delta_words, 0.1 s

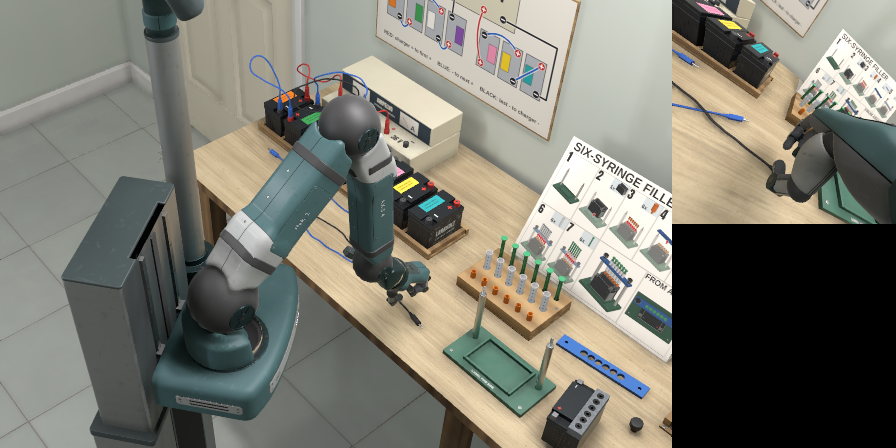R 173 1392 1261, -2 100 9, 84 -4 54, 11, tips 18 29 107, 18 65 108, 6 44 74. Base. Camera 2226, 1 68 73, 100 -2 0

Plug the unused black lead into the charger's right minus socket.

R right 27 down 14 near 32 cw 5t500500500i500500500m500500500 B500500500
